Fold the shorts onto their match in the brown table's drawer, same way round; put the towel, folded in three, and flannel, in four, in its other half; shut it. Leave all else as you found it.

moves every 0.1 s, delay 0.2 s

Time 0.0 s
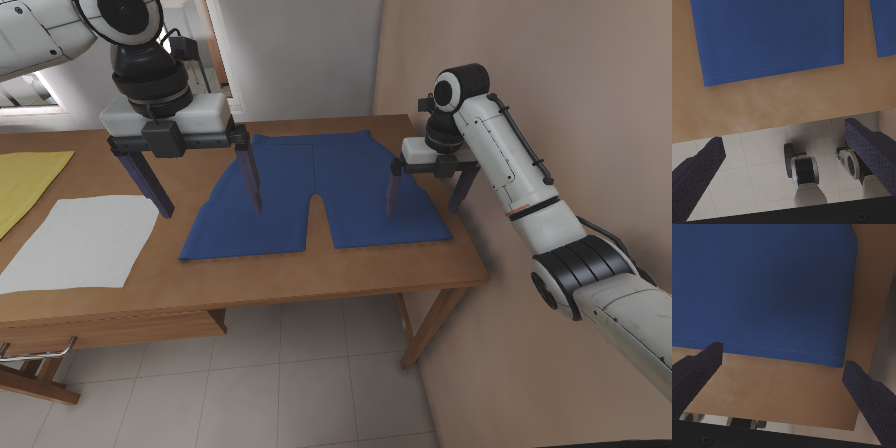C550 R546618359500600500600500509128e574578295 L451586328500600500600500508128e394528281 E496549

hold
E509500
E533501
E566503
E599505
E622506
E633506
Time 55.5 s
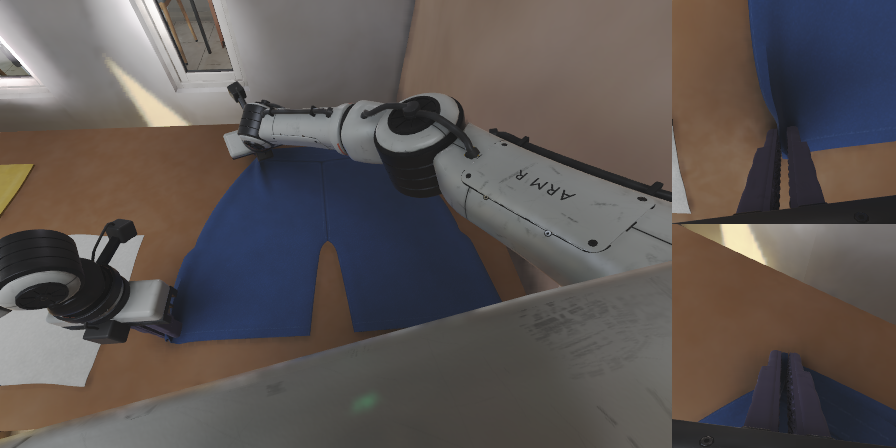C558 R449632391473575560591499541008e522554308 L428634278500600501600500507008e371556230 E486557

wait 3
R501504500 L499502499
R501503500 L500499499498499501500
R501501500499501500500 L500496499
R501498500 L499493500
R502495500499501500500 L499490500
R502492500499501500495 L501487500
R502490500 L502483501
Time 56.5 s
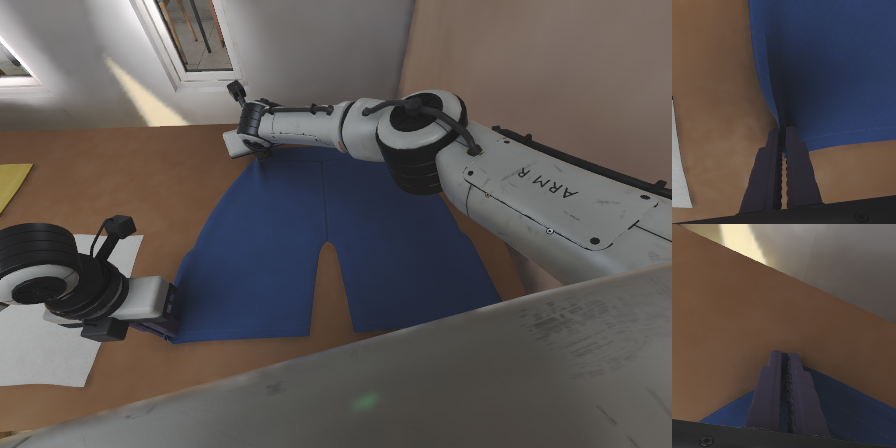C558 R449632390474576560591500541007e524553308 L428631278500600499600500508005e371555231 E486557

R502490500499501500500 L503481502500500500490
R502488500 L504479502
R503487500499502499500 L505477502
R505487500 L507477502
R504487500500502500500 L507477503
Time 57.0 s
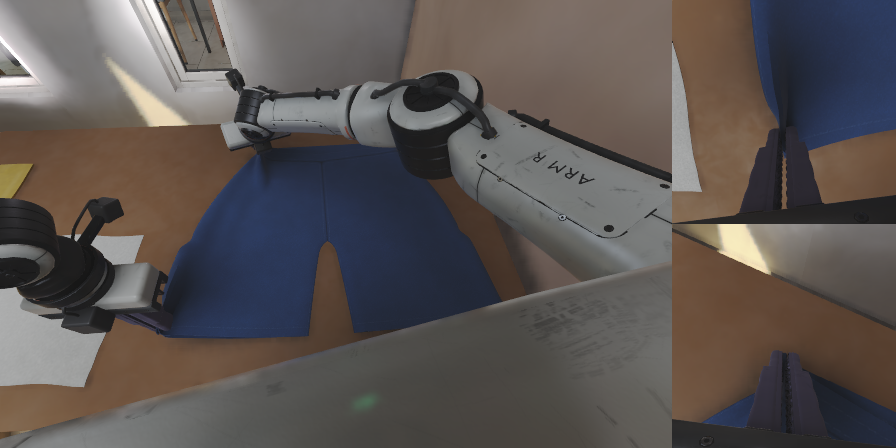C558 R450626390475577559592500539004e526549311 L430621279500600500600500508005e371552233 E486557

R505488500499502500500 L509477503499500498500
R506487500 L510478502499500497500
R507488500499501500500 L511478502500500497500
R507488500499502500500 L512479503500500496500
R508489500498502499500 L513479503500500496500
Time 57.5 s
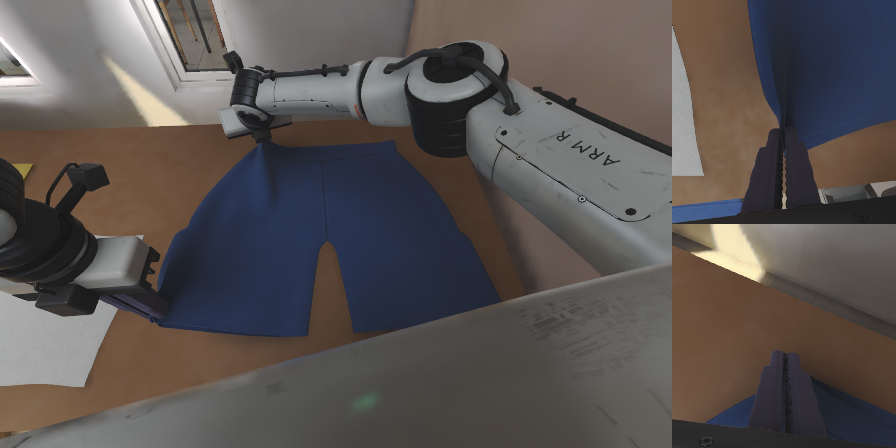C558 R453619390477578559593500536004e531543314 L435608280502600499600498508005e372549238 E486557

R507489499498501499500e505488503 L514480503500500496500
R509489500498502499500 L515480503500500497500
R510489500498502499500 L515481503500500497500
R509490500497501499500 L515484502500500496500e504492510
R508492500498501499500 L515486502500500496500
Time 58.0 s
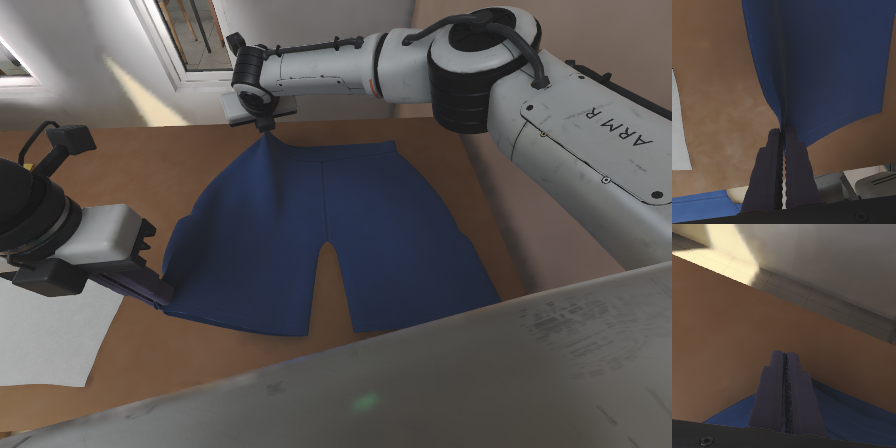C558 R458613390480580557594500533004e534538315 L442597282508600500599492508005e374546245 E486557

R507493500498501499500 L513488502500500497500
R506494500 L511490502500500498500
R504497500499501500500 L507494501
R502499500
hold
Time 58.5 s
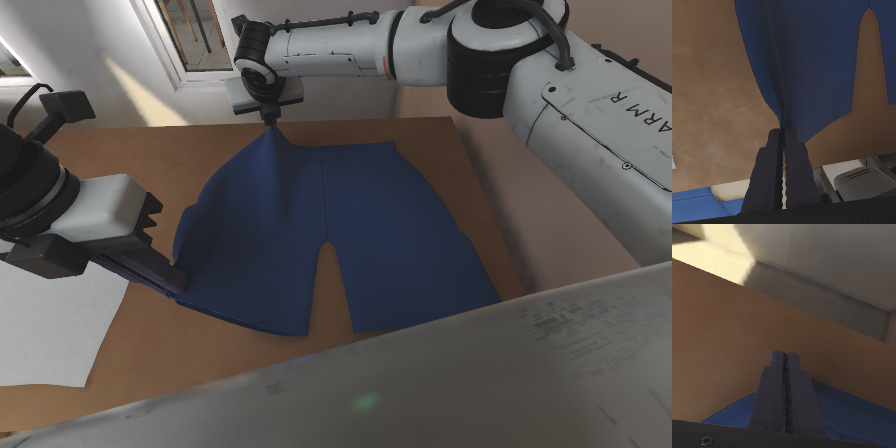C558 R462609390482582554595500532004e537535316 L449590283513599500599487508005e376544249 E486557

hold
hold
hold
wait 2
R502495500500501500500 L505494500500500498500
R505490500 L510488501501500497500
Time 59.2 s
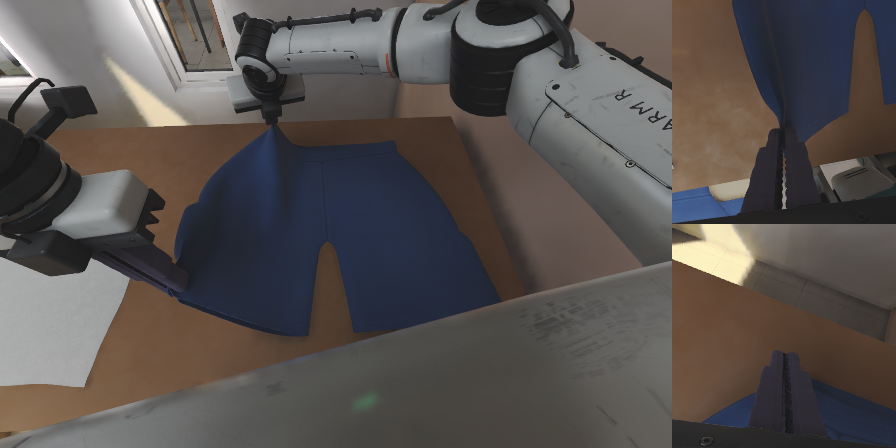C558 R462609390482582554595500531004e537535316 L449590283513599500599487508005e376544249 E486557

R509489500499502499500 L515485502501500497500
R511491499498502499500 L520485502500501496500
R514491500497502499500 L524485503500500496500
R516491500497502499500 L526485503500500496500
R518491500497502499500 L530485503500500495500
